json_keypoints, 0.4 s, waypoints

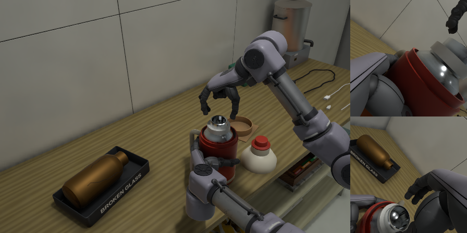R 670 -168 1023, 0 0 -100, 97 25 0, 60, tips 15 9 124, 24 84 125, 5 84 125, -12 42 59, -27 39 54. L 666 -168 885, -11 -98 -17, -99 12 0, 96, tips 16 21 118, 27 -119 116, 5 -113 122, -17 -113 118, -41 -106 100. Base. Camera 297 439 1484, 55 -62 -56, -76 -64 -4
{"right": {"points": [669.9, -167.8, 1142.8, 631.8, -177.6, 1022.6, 709.1, -157.7, 1022.9], "thumb": [14.7, 9.3, 124.4], "index": [23.9, 84.3, 125.4], "middle": [5.0, 84.1, 125.3], "ring": [-11.6, 41.9, 59.5], "little": [-27.5, 39.0, 53.6]}, "left": {"points": [679.3, -50.2, 905.8, 608.1, -161.0, 885.1, 723.3, -174.4, 885.2], "thumb": [15.7, 21.1, 118.0], "index": [27.5, -119.5, 116.0], "middle": [5.0, -112.9, 122.2], "ring": [-16.8, -112.8, 118.2], "little": [-40.7, -106.5, 99.7]}, "base": [0.0, 0.0, 0.000]}

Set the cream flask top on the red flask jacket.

{"right": {"points": [631.6, -237.2, 1153.4, 584.4, -255.3, 1033.2, 679.6, -218.1, 1033.7], "thumb": [14.7, -2.0, 124.4], "index": [25.2, 95.5, 125.5], "middle": [5.0, 95.7, 125.4], "ring": [-11.5, 40.6, 65.4], "little": [-27.3, 37.5, 59.0]}, "left": {"points": [679.2, -50.3, 905.6, 607.9, -161.0, 885.0, 723.1, -174.5, 885.1], "thumb": [15.2, 14.9, 120.5], "index": [27.5, -114.8, 117.9], "middle": [5.0, -107.6, 123.6], "ring": [-16.7, -112.6, 118.2], "little": [-40.3, -104.5, 102.2]}, "base": [0.4, -0.1, 0.000]}
